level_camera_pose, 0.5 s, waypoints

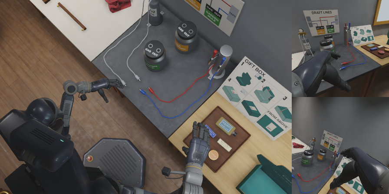R 89 1075 148, -9 81 57, 42 -49 76, 96, tips 15 -12 123, 21 106 124, 4 106 125, -13 107 122, -28 104 102. L -287 1366 428, 54 79 -29, -72 26 -64, 96, tips 15 12 123, 23 -106 124, 6 -106 125, -10 -40 66, -21 -39 60. Base. Camera 1556, -8 96 28, 100 8 0
R522769287491581557542451576096t500500500i500500500m500500500r500500500l500500500 L428841357554579471428526436096t500500500i500500500m500500500r500500500l500500500 B500500500

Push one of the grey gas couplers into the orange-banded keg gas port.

R510803299479559578561446558096
